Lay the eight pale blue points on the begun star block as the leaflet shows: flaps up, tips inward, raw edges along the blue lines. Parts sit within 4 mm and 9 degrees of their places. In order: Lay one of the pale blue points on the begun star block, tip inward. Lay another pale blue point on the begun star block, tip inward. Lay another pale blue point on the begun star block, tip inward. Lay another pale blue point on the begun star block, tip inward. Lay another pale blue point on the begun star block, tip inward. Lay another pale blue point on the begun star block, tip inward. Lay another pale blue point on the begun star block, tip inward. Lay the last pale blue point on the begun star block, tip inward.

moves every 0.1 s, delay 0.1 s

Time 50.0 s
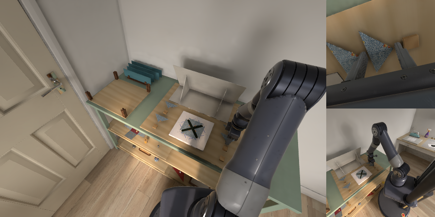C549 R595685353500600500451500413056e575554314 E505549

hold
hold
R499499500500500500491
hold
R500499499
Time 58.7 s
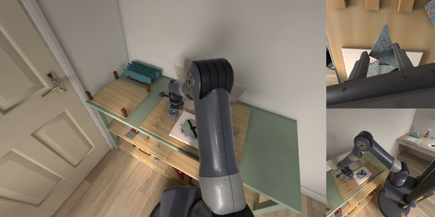C549 R524674383499600500505500600050e536556323 E505549

R546511490500478500500
R536511492500483500500
R523510495500489500500
R512507497500493499500
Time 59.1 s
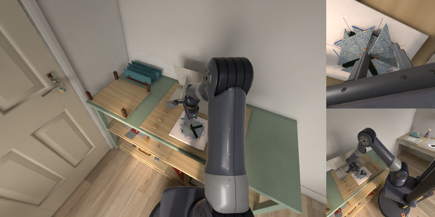C549 R542678380500600500476500597050e544557324 E505549

R505502498
R501499499
hold
hold
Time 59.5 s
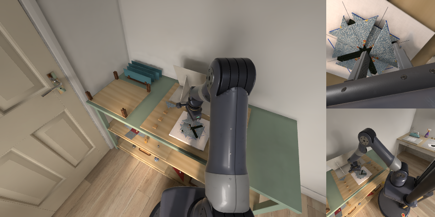C549 R544679380500600500472500596050e544557324 E505549

R500504499500501500500
R500509500500502500500
R500508500
R500504499
R500501499
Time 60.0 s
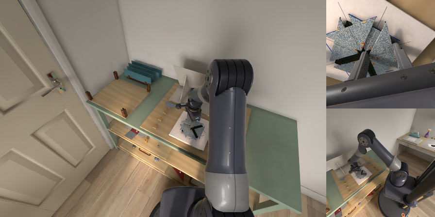C549 R544683380500600500474500597050e544559326 E505549

hold
hold
R501499499
R501498499
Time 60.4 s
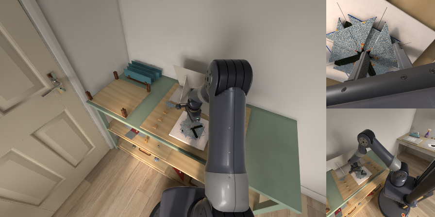C549 R544683380500600500474500597050e544559326 E505549

hold
hold
hold
R500499499500500500507
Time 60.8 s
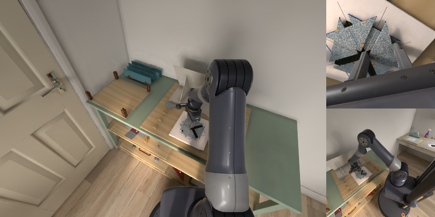C549 R544682380500600500474500597050e544559326 E505549

hold
hold
hold
R501497499
R501493499
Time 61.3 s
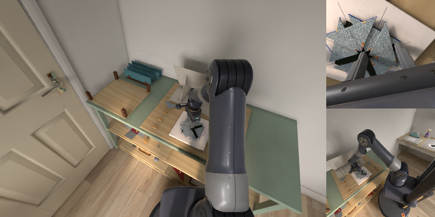C549 R544682380501600500474500597057e544559325 E505549

R498488502500501501500
R495485506500504500500
R489485514500509500500
R480485524500515500500
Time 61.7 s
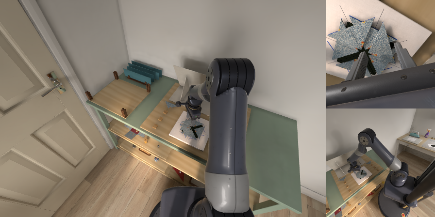C549 R542677382500600500478500598057e543557324 E505549

R474489532500519500500
R469493539500523500500
R467497542500525500500
R466502543501526500500
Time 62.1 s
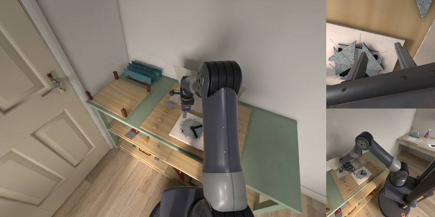C549 R530673397500600499509501600057e536566331 E505549

R468506540501524500500
R471508536500522500500
R478508528501517500500
R486507518501511500500
